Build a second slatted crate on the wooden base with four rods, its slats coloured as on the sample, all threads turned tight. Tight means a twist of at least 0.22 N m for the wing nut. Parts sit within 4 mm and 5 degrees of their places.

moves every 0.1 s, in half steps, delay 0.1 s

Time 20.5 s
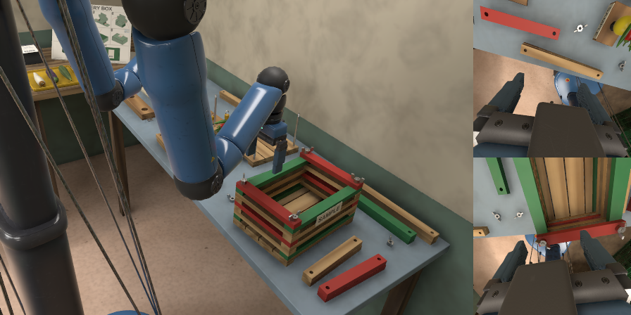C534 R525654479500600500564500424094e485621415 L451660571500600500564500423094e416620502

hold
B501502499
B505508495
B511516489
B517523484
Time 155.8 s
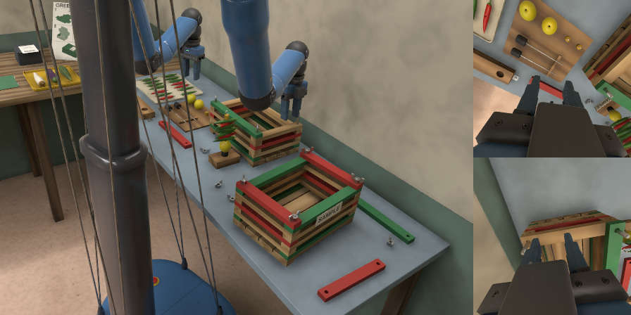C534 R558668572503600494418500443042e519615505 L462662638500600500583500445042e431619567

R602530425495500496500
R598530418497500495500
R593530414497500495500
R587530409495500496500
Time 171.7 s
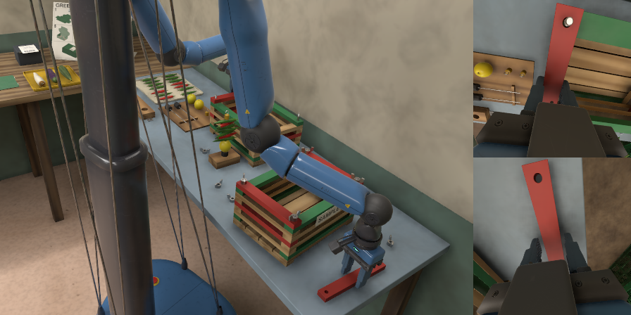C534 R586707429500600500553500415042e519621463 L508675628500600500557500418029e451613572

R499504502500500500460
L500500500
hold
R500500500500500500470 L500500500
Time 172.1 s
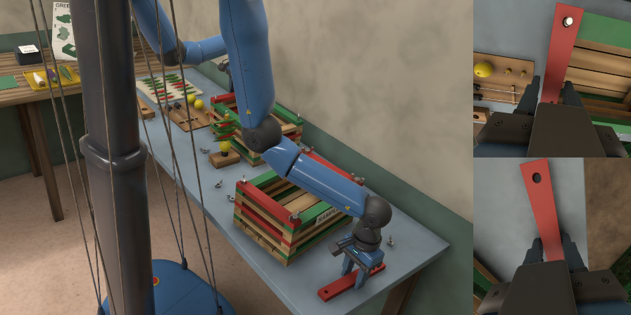C534 R586709429500600500553500415030e520621462 L508675628500600500557500418042e451613572

hold
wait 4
R498486499 L500494500
R500468500 L500490500
R499444504 L500482500
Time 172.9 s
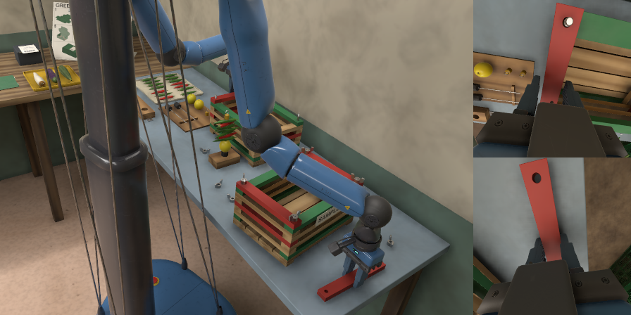C534 R586708429500600500553500415029e519621463 L508674628500600500557500418042e451613572

R497422513 L498474499
R491406529 L497468495500504500500
R487400542500498500500 L491464487500508497490
R483400557 L481464467501514496500
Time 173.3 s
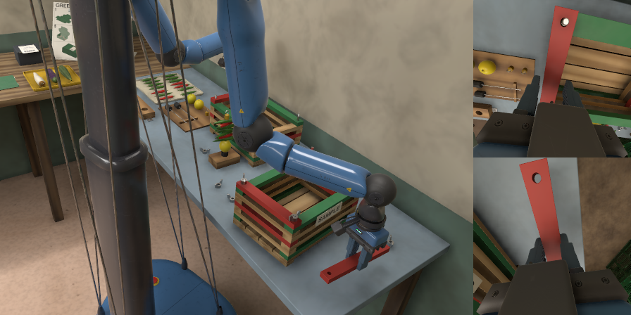C534 R585691432500600500553500415029e513622466 L508669628500600500556500417042e450613572

R481404571 L469468444502524494500
R477414581 L459474419504536493500
R475428584 L449478403504542493500
R473448593 L444480393504546490500
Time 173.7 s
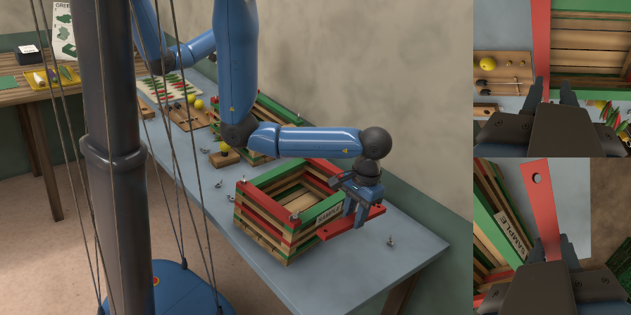C534 R581670447501600499554499416029e505623470 L502662616505600502539500408032e441619562

R472466603 L442482389502548489500
R470484611502498501500 L442486389501548490500
R467496617 L446492395498548490500
R467500620 L452510408498542490500
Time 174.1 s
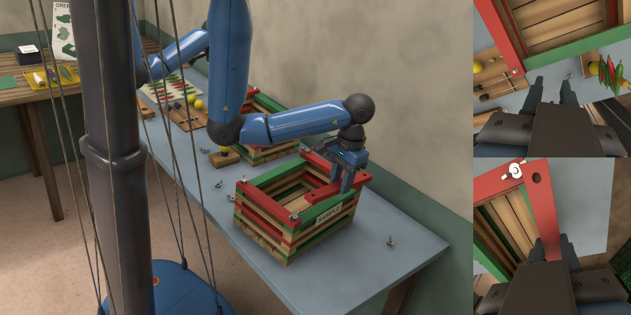C534 R575662469500600499554499416029e497623472 L489658592514599501505501400032e422623544

R467500620 L462534425498532493500
R467500620 L477568451498522496500
R467502620 L488596474498512499500
R469502621502498501500 L494612489498504499500
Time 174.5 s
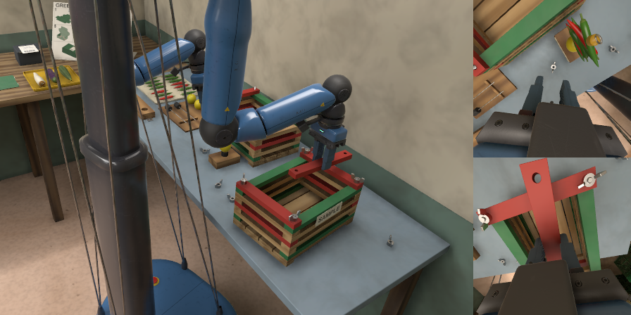C534 R567662495501600499555499416029e494623469 L481665575519598497479501402032e406622532

R469502621 L498618499
R466502622 L499610502
R467502620 L499592502
R467502620 L500564500
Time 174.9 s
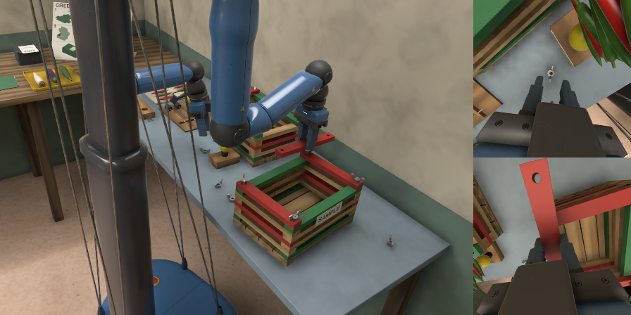C534 R560662521500600499555499417029e501623471 L480691574519598495477500403032e404621531

R466502622 L500538500
R466502622502498501500 L500518500
R467504620
R470506611
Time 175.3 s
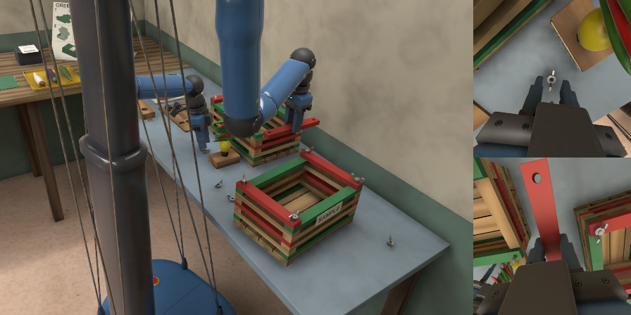C534 R552662548500600499556499417029e509622483 L480701574519598495477500403032e406622532

R473508601
R479510577 L500498500
R485512551
R493510526
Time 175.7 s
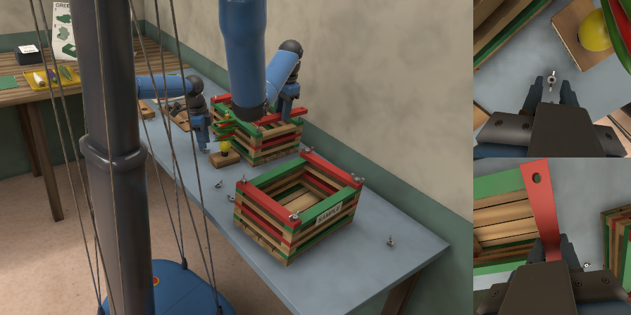C534 R546664569500600499556499417029e513619498 L480701574519598496478500403032e406622532

R498506509
R499504502
hold
hold
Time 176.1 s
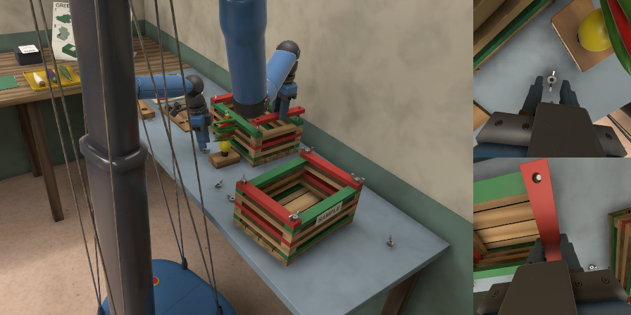C534 R545666572500600500556500417029e514618500 L480701574519598496478500403032e406622532

hold
R502502501
R503506500
R503514500
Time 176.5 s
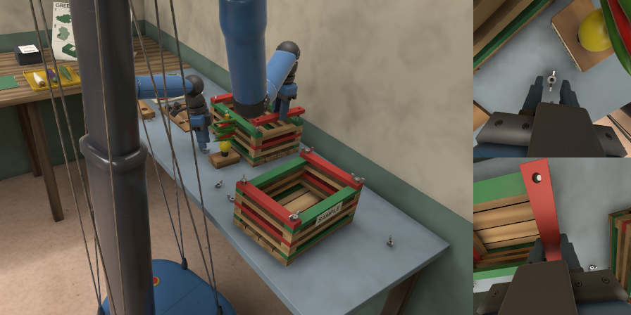C534 R545667572500600500556500417029e514618500 L480701574519598496478500403032e406622532

R501520498
R500522500501500498500
R498520499
R498510499
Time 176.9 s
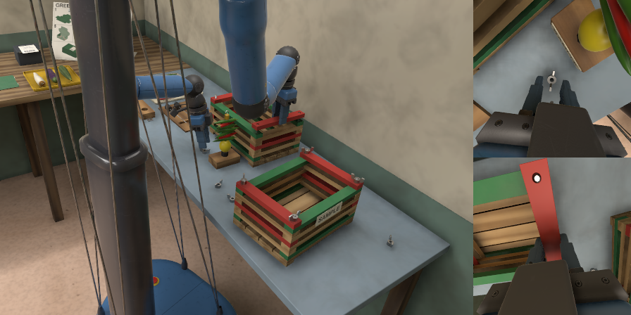C534 R546671572500600500556500417029e514618499 L480701574519598496478500403032e406622532

R500502500
hold
hold
R500504500 L500506500
R500508500 L500514500500502500500
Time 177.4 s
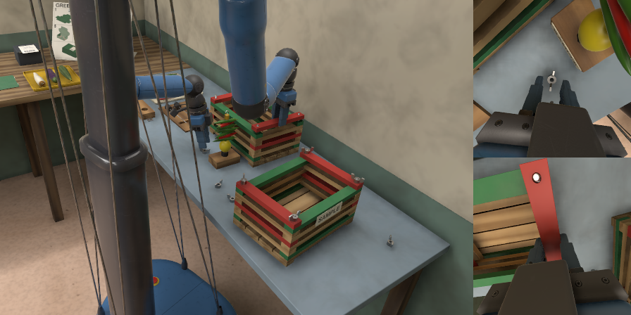C534 R546672572500600500556500417029e514618499 L480701574519598496478500403032e406622532

R500510500 L500524500
R500510500500500500513 L498530499
R500508500 L498524499
L500516500500502500468
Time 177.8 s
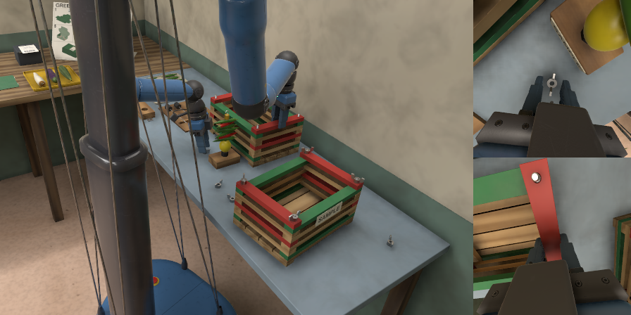C534 R546675572500600500556500417029e514618499 L480706574519598495477500403032e407622533

L500508500
L500504500
hold
hold
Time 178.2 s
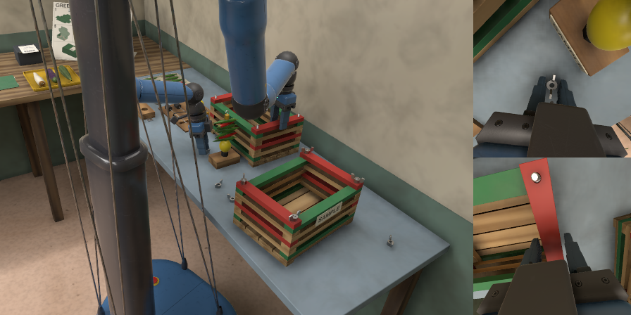C534 R546675572500600500556500417042e514618499 L480708574519598495476500403018e408622534

hold
hold
hold
R500486500 L500486500
R500470500 L500466500
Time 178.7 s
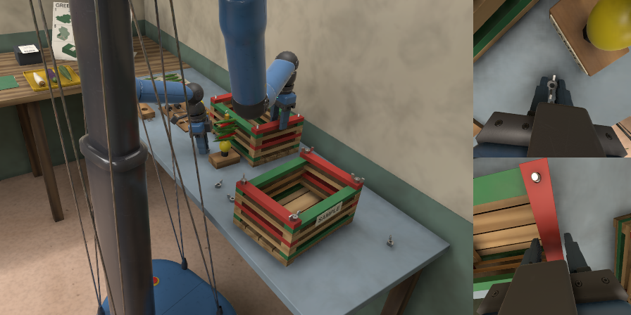C534 R546675572500600500556500417042e514618499 L480708574519598495476500403017e408622534

R500456500 L500440500
R498450499 L501416498
R501456496500498500500 L500394497
R508468488500496500490 L500380500
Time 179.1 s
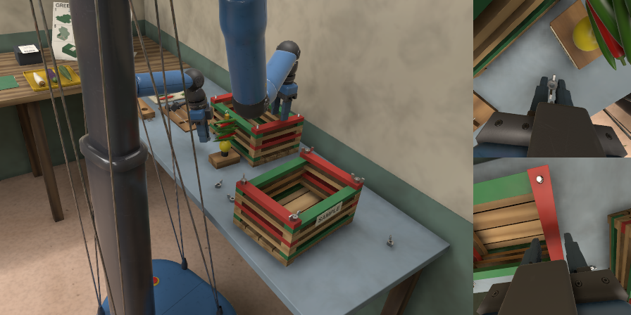C534 R546665572500600500556500417042e514618500 L481692574519598495476500403017e405622532

R521484470499494502500 L502378501500498500500
R536496449499490502500 L505382507500494500500
R551500425500486500500 L516402522499486502500
R564502407500482500500 L530426542499474502500
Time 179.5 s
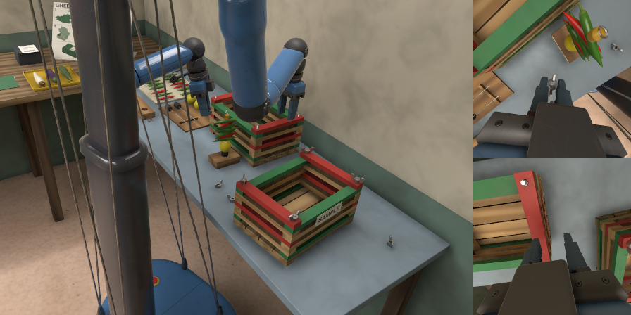C534 R552662564500600500562500421034e514619496 L481666575520598496479501402017e404621531

R571502400500478500500 L547456567500456500500
R573500397498478499500 L562482588500442500500
R575500395498478499500 L570498600500436500500
R575500395498478499500 L571504607500432500500
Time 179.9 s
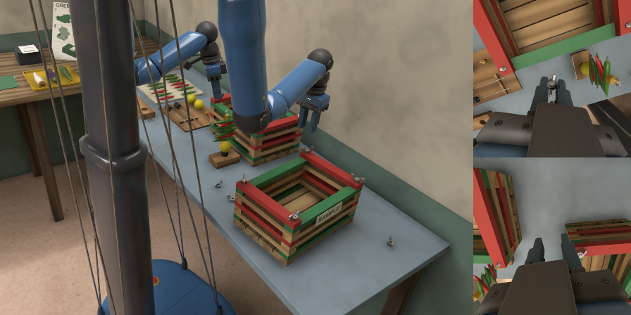C534 R568662541500600501573501432032e514621486 L493658591520598503516500401017e418623541

R573500394498478499500 L571506607500432500500
R573500394498478499500 L570506606503432500500
R573500394498478499500 L570506606503430500500
R575500395498478499500 L568506604501430498500
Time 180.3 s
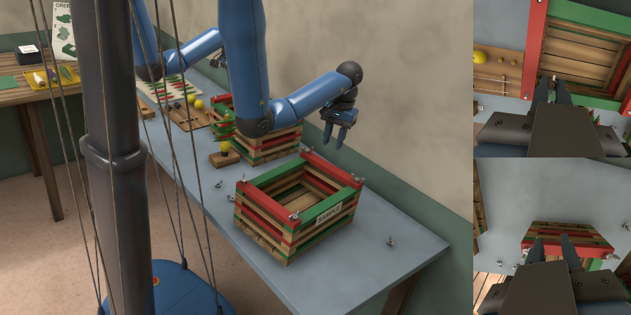C534 R584662518499600501584501446032e516622480 L508660615515598512564500423017e437621556

R575500395498478499500 L568506601501434498500
R576500394498480499500 L564508595501438498500
R576500394498480499500 L551508576501450498500
R575500395498478499500 L536508553501464498500
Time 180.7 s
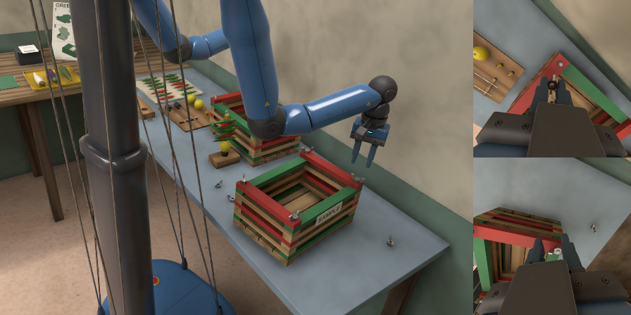C534 R601662495499600501592501460032e523621477 L522661637508598518593500463017e456610573

R573498394498478499500 L520508528500480500500
R571498397498480499500 L508508512500492500500
R560498412498482499500
R548500433498486499500 L498504499
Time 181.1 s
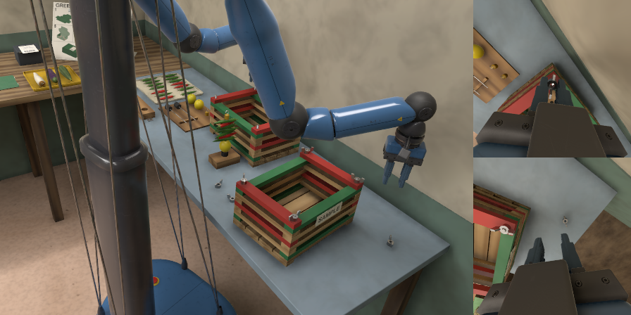C534 R616662472499600501597501475032e536616472 L527663643505598519597500476017e463603580

R531506458498492499500
R516518479498496499500
R507544492498498499500
R501572498
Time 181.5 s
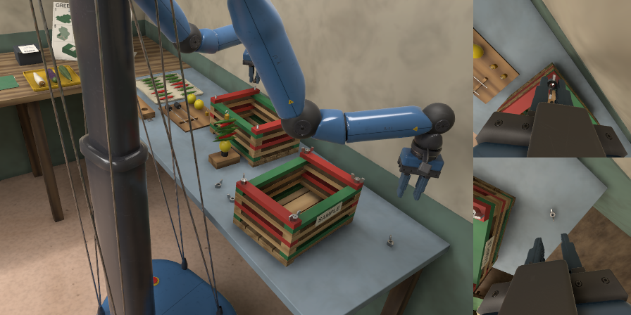C534 R622666464500600500598500481032e543613469 L527664643505598519597500475017e463603580

R500598500
R500614500
R500610500
R500594500
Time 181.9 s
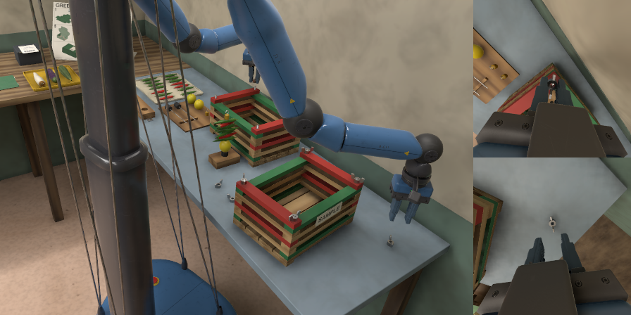C534 R622688464499600500598501481032e544613469 L526664643505598519597500475017e463603580

R502566501
R500538500
R499516502
hold
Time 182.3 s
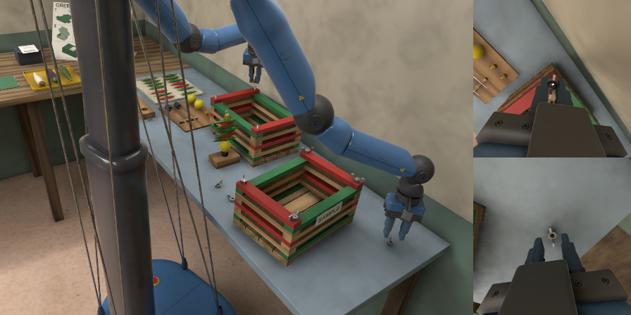C534 R622701464499600500598500481032e550609469 L527664643505598519597500475017e463603580

hold
hold
R501506498
R501514498
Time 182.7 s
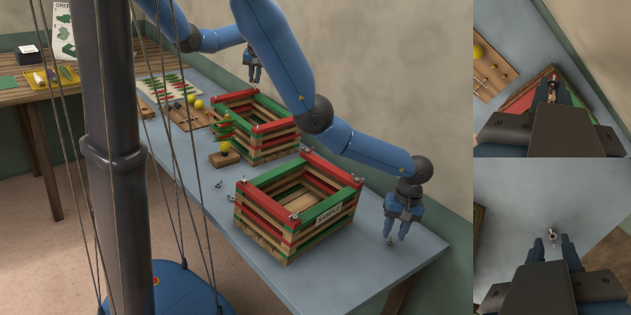C534 R622702464500600500598500481032e550609469 L526664643505598519597500475017e463603580

R500522500
R498530499
R500524500
R500516500500500500468
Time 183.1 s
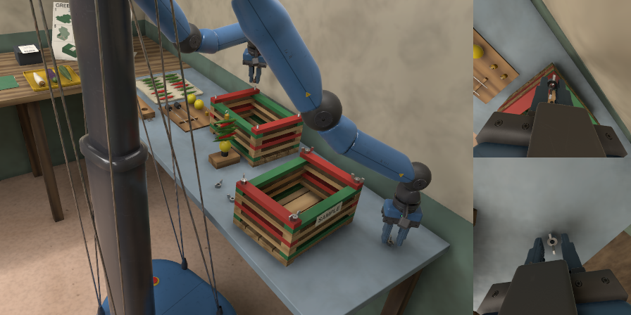C534 R622707464500600500598500481032e554607468 L526664643505598519597500475017e463603580

R500508500
R498504499
hold
hold
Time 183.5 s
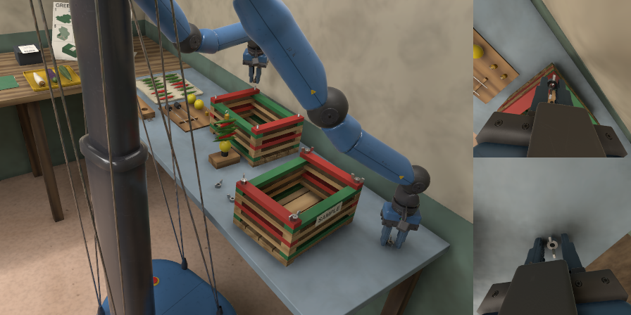C534 R622709464500600500598500481028e557604468 L526664643505598519597500475017e463603580

hold
hold
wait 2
R500486500
R499468502
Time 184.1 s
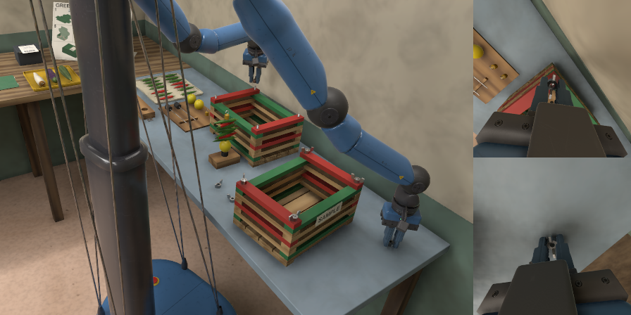C534 R622709464500600500598500481017e557604468 L526664643505598519597500475017e463603580

R498444506
R494426513500498500500
R486410528500494500500
R479400543500490500500
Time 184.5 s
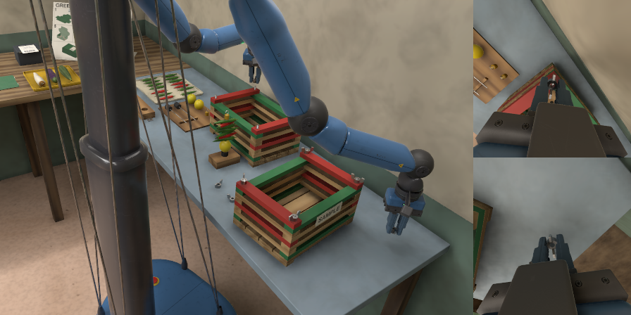C534 R621695466500600500598500482017e547611469 L526664643505598519597500475017e463603580

R473400556500488500500
R469404566502486501500
R467412575500486503500
R465424581500486503500
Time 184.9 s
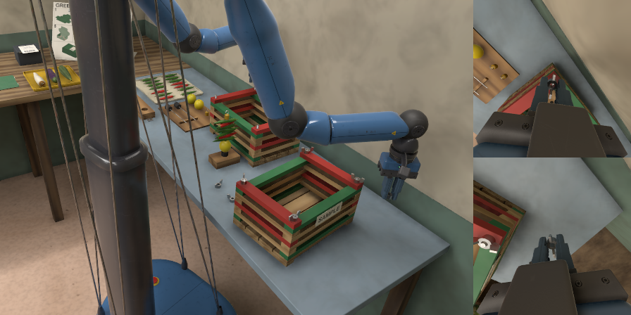C534 R615673479501600500600499492017e536617473 L526664643505598519597500475017e463603580

R461444588502482501500
R456464597502480501500
R452482604502480501500
R451494611500478500500
